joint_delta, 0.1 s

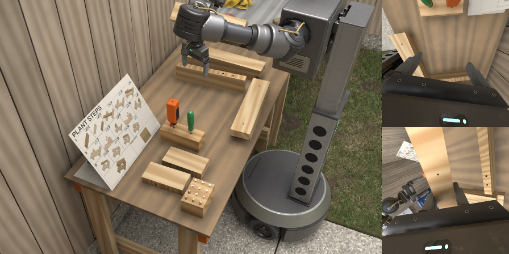R joints 104 30 -102 106 -37 18 -3, 520 -11 380, -1 70 -71, -1 -71 -70, 38. L joints 120 43 -119 128 -70 12 68, 431 290 310, 1 -1 -100, 97 -23 1, 107. Torso joints 804. Base. Camera -242 1530 1338, 35 -62 -70, -87 -49 0

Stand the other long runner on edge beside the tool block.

R501503502502501501501484 L500500500501500500501500 B500500500
